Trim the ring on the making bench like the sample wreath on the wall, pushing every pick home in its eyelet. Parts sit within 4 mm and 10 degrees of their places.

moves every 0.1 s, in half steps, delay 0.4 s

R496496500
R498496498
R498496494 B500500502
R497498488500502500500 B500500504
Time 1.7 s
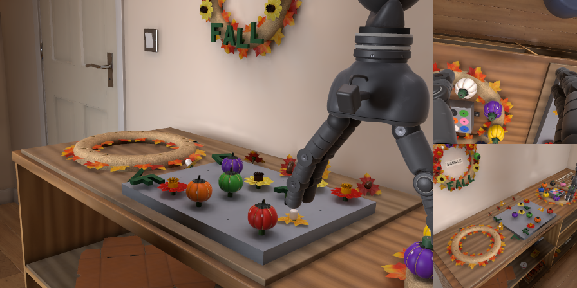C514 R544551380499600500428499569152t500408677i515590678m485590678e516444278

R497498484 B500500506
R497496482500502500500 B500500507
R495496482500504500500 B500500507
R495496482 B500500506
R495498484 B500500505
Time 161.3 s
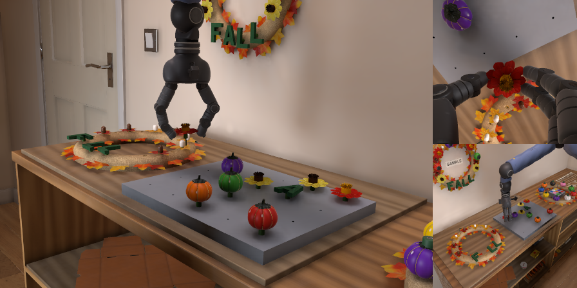C514 R482559527499600499403499477051t500463677i515536678m485536678e528434433

R508514620e422528594
R507518604e428530580
R506522576
R504524550
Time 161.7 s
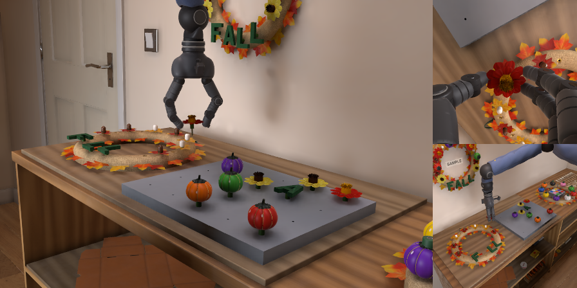C514 R484560556499600498402499478051t500463677i515536678m485536678e514436455

R503520524
R500510506
hold
hold
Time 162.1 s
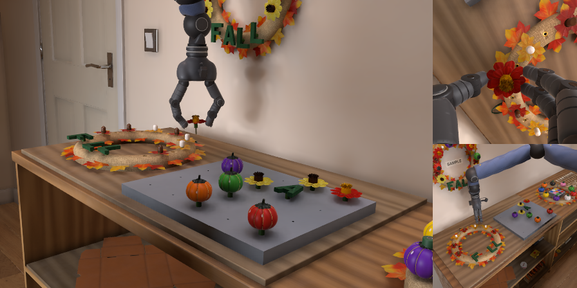C514 R486564577499600498402499478051t500463677i515536678m485536678e498441473

R498498500502500500500
R498498500
hold
R492498492
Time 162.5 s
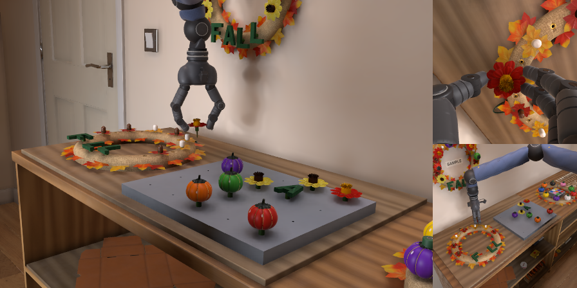C514 R486567579500600499402500478051t500463677i515536678m485536678e496444476

R483500485500500502500
R477504477502500504500
R473506471502500504500
R475506473500500504500
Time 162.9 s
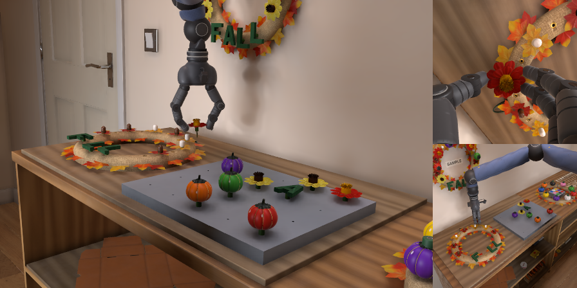C514 R486567579500600500402500478051t500463677i515536678m485536678e496444475

R481502483
R488502491500500502500
R492504496
R496506500
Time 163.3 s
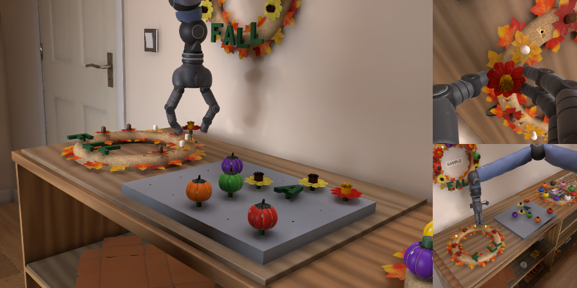C514 R481568574498600501402498478051t500463677i515536678m485536678e501444471

R496508504
R496508502
R496510500
R498506498
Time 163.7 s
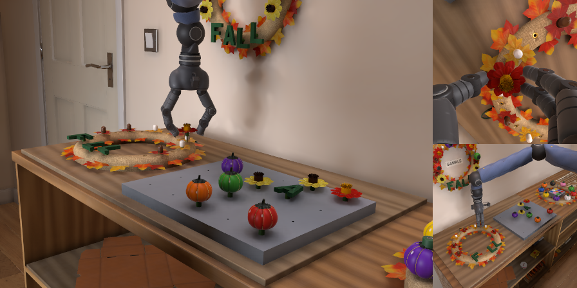C514 R480570573496600501402497478051t500463677i515536678m485536678e502445470

R498502498
Rt500499500
hold
hold
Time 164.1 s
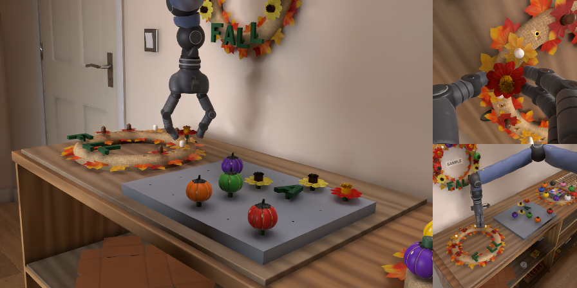C514 R480572573496600501402496478050t500463677i515536678m485536678e502447471

hold
R496504500
R498510500
R498508498
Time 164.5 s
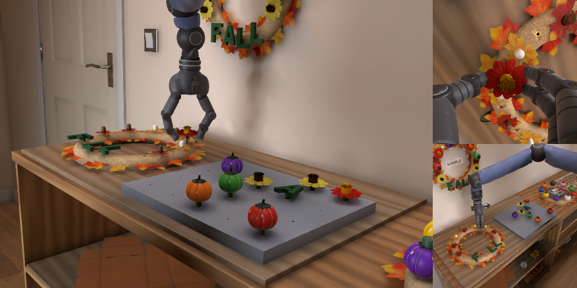C514 R480572573496600501402497478050t500463677i515536678m485536678e502447471

hold
hold
Rt500496500i500504500m500504500
Rt500492500i500508500m500508500
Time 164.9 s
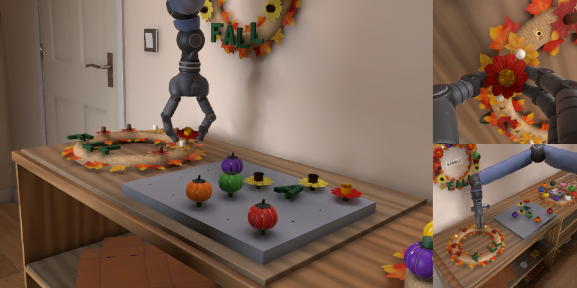C514 R480574573496600501402497478051t500463677i515536678m485536678e501448471

hold
hold
hold
hold
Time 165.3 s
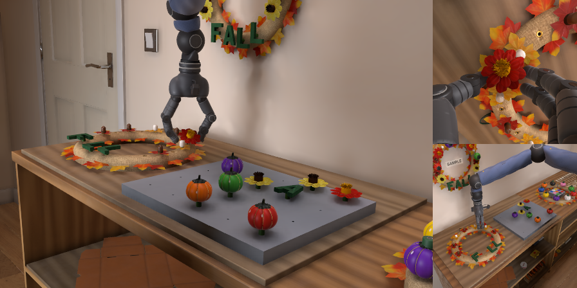C514 R480574573496600501402497478054t500461677i515537678m485538678e502448471

R498494500
R498480500
R496464498
R496458498
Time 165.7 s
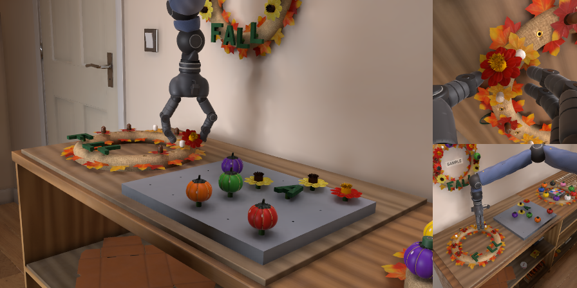C514 R480574573496600501402497478066t500455677i515543678m485544678e502448471

R500462500
R517476511
R535490522e479504521
R541500526e477510523
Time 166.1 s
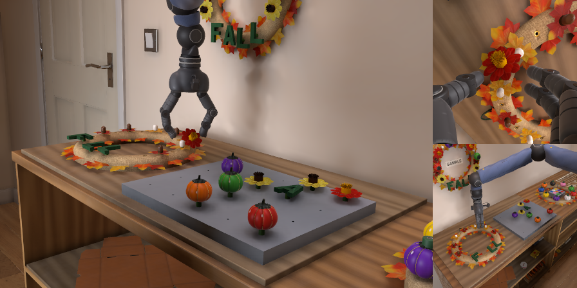C514 R480570573496600501402497478066t500455677i515543678m485544678e502446470

R537502522e479512521
R521508511
R506514504
R498518498
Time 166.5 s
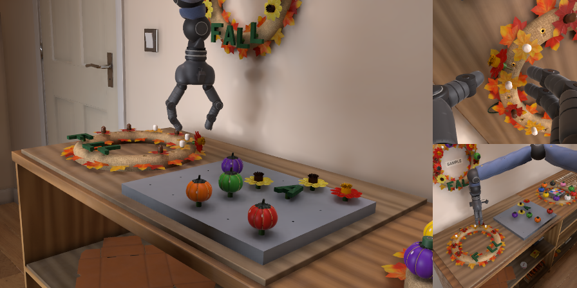C514 R485566576496600501403496478066t500455677i515543678m485544678e501444471

R496516498
R496512500
R498510500
hold
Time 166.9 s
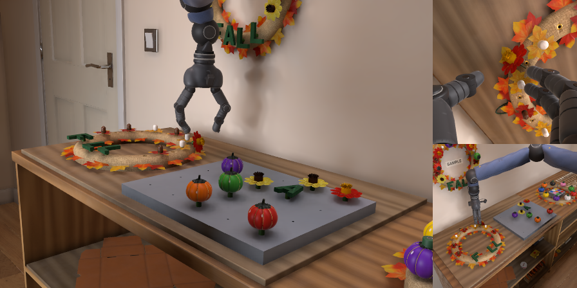C514 R489569579496600501402496478066t500455677i515543678m485544678e498446474

hold
hold
hold
Rt500504500i500496500m500496500
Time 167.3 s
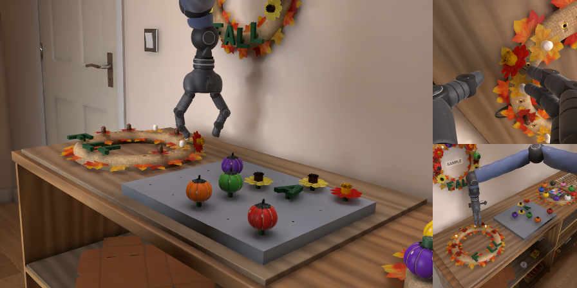C514 R489572579496600501402496478066t500455677i515543678m485544678e498448474

R498492498t500512500i500488500m500488500
R496480498t500512500i500488500m500488500
R496468498500502498500t500513500i500488500m500500499
R496468498506516494500t500513500i500487500
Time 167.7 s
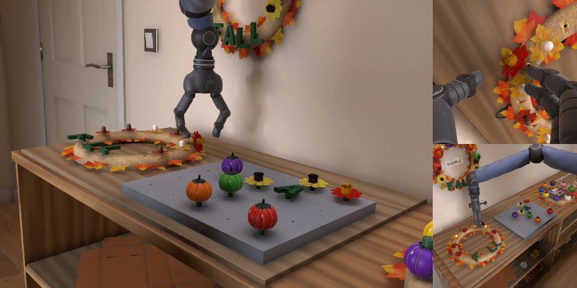C514 R489572579496600501402497478066t500455677i515543678m485544678e498448474

R494474494513532489500t500512500i500488500m500506500
R491478488521550487500t500505498i500496499m500490500
R487478485529564485500t500503500i500497500m500497501e544502456
R483482481535570484500t500502500i500497500m500490500e542508456
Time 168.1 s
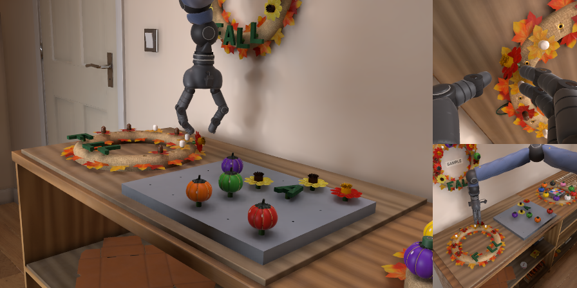C514 R489568579497600502402498480042t500469677i515530678m485537678e499446474

R479486479539570486500m500488500e538526460
R479492477540564492500t500501500e532538468
R481496479538556496500t500503499i500497499m500498499e523530477
R485500483530542497500t500511496i500491497m500495498e513522483
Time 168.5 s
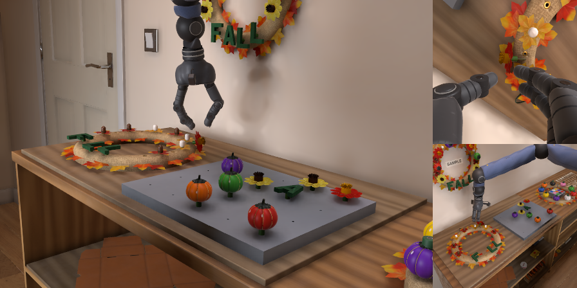C514 R488564577512598517402508521028t500477676i515523678m485534678e507444465

R487506487522530499500t500499500i500501500m500495500
R492504492514516499500t500503499i500497499m500495499
Rt500494502i500505501m500497501
R498498498i500503501
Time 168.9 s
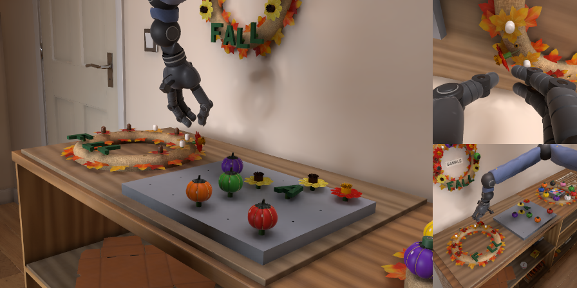C514 R485562573529590534422502562019t500480676i515519678m485525678e514449457

hold
R498498500498500500500i500501501
R502496508490494504500
R509496518480486509500
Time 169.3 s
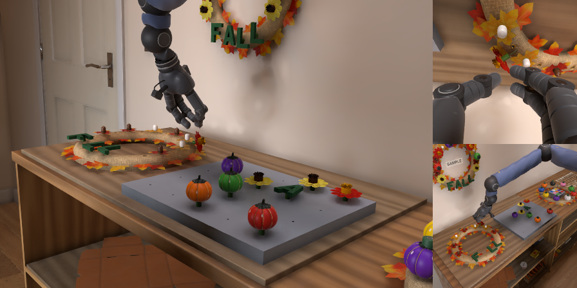C514 R484563572533586538429496570014t500482676i515517677m485520677e515451456

R511504521479484511500
R511516523483486511500
R509528520488490507500
R509532514
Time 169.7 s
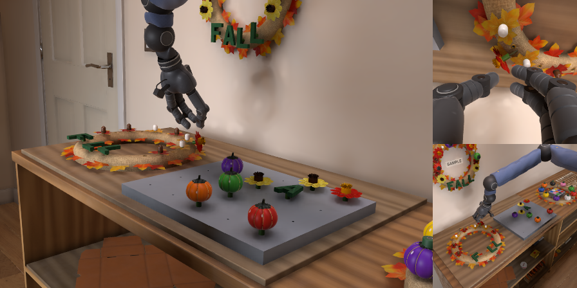C514 R485563573530589535427498568017t500479676i515519678m485519678e515451457

R504526506
R502514504
R498506502
hold
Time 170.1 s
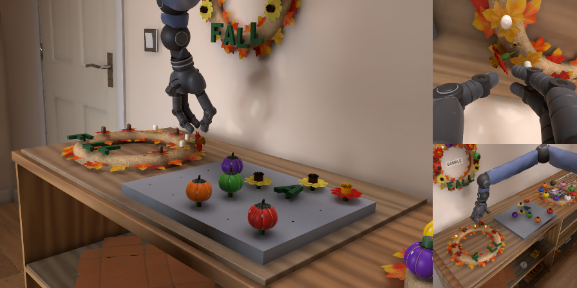C514 R487569578521594526421501561017t500479676i515519678m485519678e512453460

hold
hold
Rt500502500i500497500m500498500
Rt500504500i500495500m500495500
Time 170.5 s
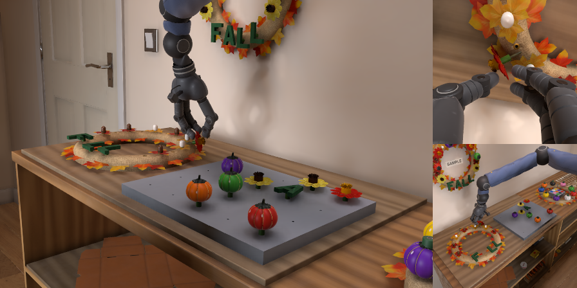C514 R488572578521594526421501561017t500479676i515519678m485519678e511456461

Rt500504500i500495500
Rt500504500i500494500m500495500
Rt500504500i500494500m500495500
Rt500504500i500494500m500495500
Rt500504500i500494500m500495500
Rt500504500m500495500
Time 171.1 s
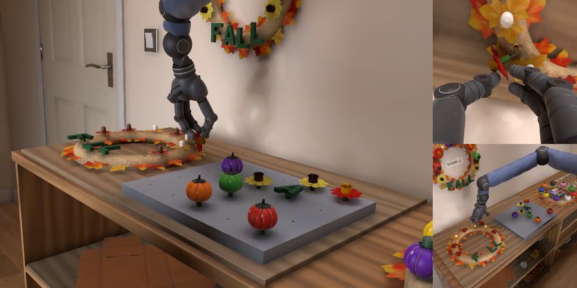C514 R488572579521594526421501561010t500483676i515515678m485516678e511456461

Rt500504500
Rt500501499i500497498m500499499
R498496498i500497498
R498490498
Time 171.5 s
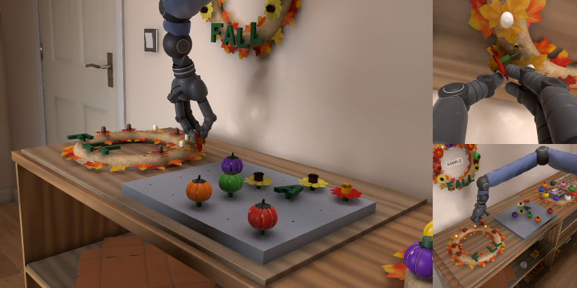C514 R488572579521594526421501561000t500487676i515509679m485511678e511456461

R498480498i500498499e498490502
R506466502496510498500e485480515
R516458503492524496500
R536464506488542493500e445478557
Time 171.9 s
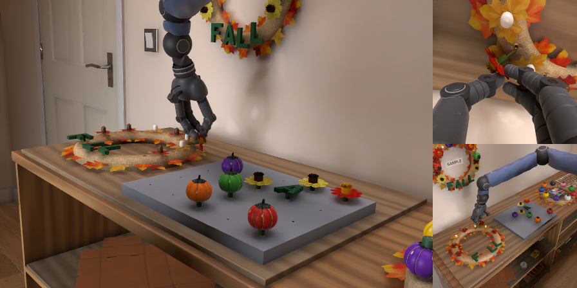C514 R488572578521594526421501561000t500488676i515508678m485508677e511456461

R558476507483558489500e412462582
R565490509485562483500e389472600
R559502509487560479500e385514596
R552512505489556479500e384550590
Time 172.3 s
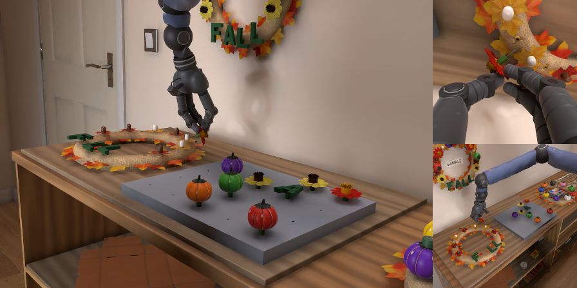C514 R490567579524594522426503567000t500488676i515507678m485508677e509452464

R544526502491550476500e374558586
R534534502493544476500e362570583
R518532505497532478500e371578568
R508528504499524482500e388580554
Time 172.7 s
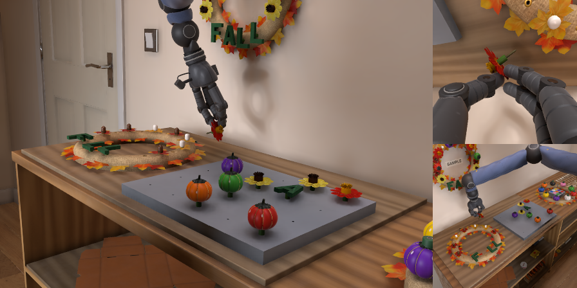C514 R504565580538592499461518590000t500488676i515507678m485508677e490447481

R502512500499512488500e423556532
R496510496500504494500e457540516
hold
hold
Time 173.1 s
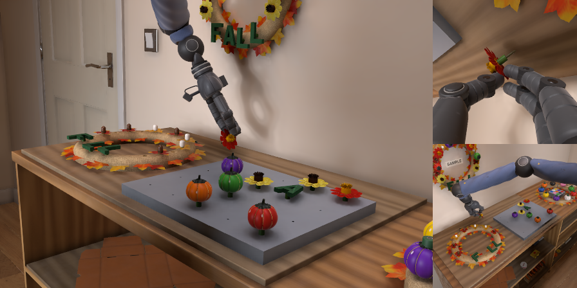C514 R512573581547586479494526596000t500488676i515507678m485508677e466459496

Ri500499500
hold
Rt500499500i500501500m500501500
Rt500498500i500502500m500502500
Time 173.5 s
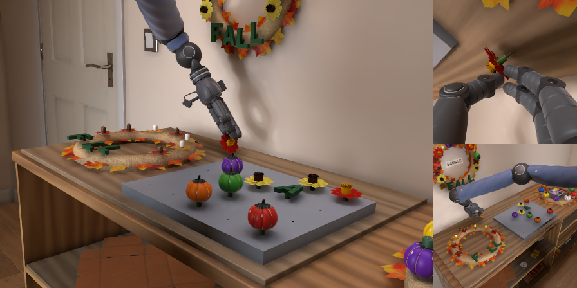C514 R512576581550583476501527596000t500488676i515507678m485508677e458464500

Rt500496500i500504500m500504500
Rt500495500i500505500m500505500
Rt500494500i500509499m500508500
Ri500508500m500507501
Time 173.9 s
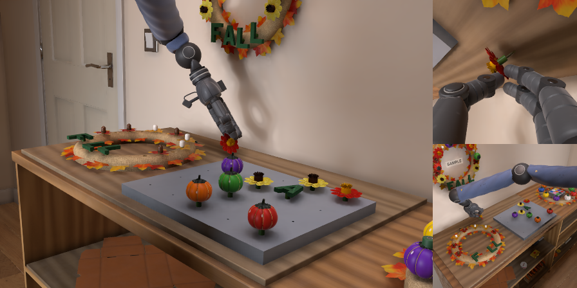C514 R512576581550583477501527596000t500488676i515508678m485508677e458464500

hold
Rm500503501
R496494496
R490484498
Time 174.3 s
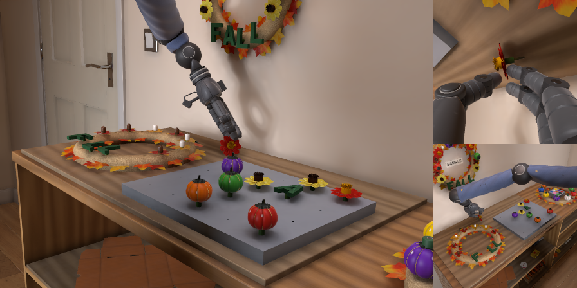C514 R512576581550583477501527596008t500482676i515513678m485513677e458464500

R482472503
R478464505e471490513
R476464505e469488514
R482474503e474502507
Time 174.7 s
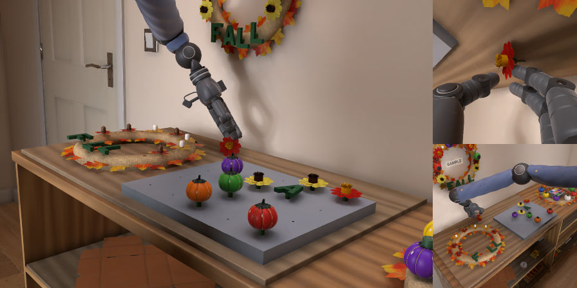C514 R512576581550583477501527596016t500480676i515519678m485518678e458464500

R492488498e482516507
hold
hold
R499494488504492506500t500496501i500504500m500504500
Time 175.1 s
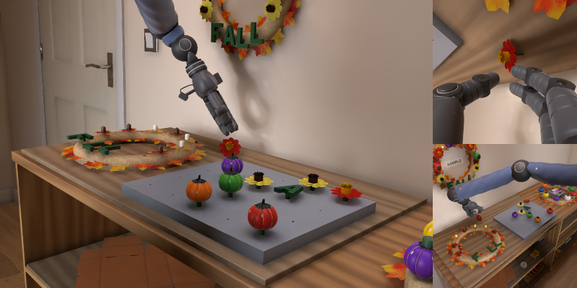C514 R509570582550583477501527596016t500480676i515519678m485519678e456458501

R499486482508482510500t500488501i500512500m500512500e596450457
R501480478511476511500t500480501i500520500m500520500
R497490476513470513500t500478500i500522500m500522500
R497494474515466513500
